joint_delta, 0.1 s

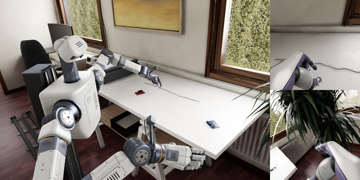R joints 29 68 -17 120 -114 47 -102, 565 -256 995, 31 76 -57, 94 -35 5, 96, tips 15 -12 123, 21 106 124, 4 106 125, -13 107 122, -28 104 102. L joints 29 100 -61 85 54 -26 110, 450 736 808, 48 -12 -87, -22 -98 1, 12, tips 15 -28 125, 15 -66 125, 6 -44 74, -10 -40 66, -21 -39 59. Torso joints 587. Base. Camera 493 -858 1526, -15 89 -42, 99 13 -7

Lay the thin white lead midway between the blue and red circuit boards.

L488439558414673541218499t500500500i500500500m500500500r500500500l500500500 B500500500
